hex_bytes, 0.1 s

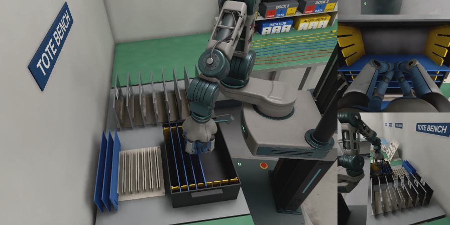R 55 675 492, -6 100 0, -62 -4 -78, 5, tips 0 -12 157, 12 0 157, 0 12 157, -12 0 157. Base. Camera 795, -5 70 71, 100 7 0

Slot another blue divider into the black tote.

7FD804830800800800FFF800800800800800800800800800800800800800800800
